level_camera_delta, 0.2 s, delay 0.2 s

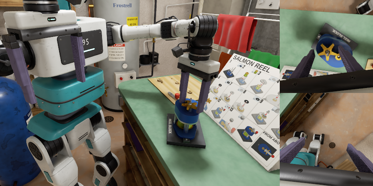R -194 186 397, 0 100 0, -53 0 -85, 128. L 185 321 552, 0 100 0, -54 0 84, 72. Base. Camera 476, 1 45 89, 100 -1 0

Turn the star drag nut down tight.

L501499503499401500500 B500500500
